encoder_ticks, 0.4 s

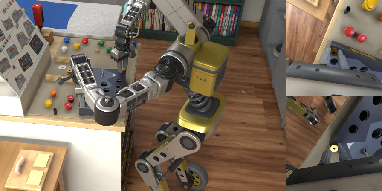R joints 103 7 -97 104 -78 82 -69, 336 45 941, 0 0 -100, 28 96 0, 23. L joints 100 78 -95 117 -86 93 76, 366 338 942, 0 -1 -100, 59 -81 1, 23. Torso joints 365. Base. Camera -426 1359 2071, 34 -68 -65, -88 -47 4
3223,2133,948,3227,1158,2984,1259,23,3185,2930,971,3385,1074,3109,2911,23,365,0,0,2048

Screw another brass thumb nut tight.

3255,2132,918,3229,1184,2951,1849,20,3190,2930,966,3388,1072,3108,2325,20,365,0,0,2048
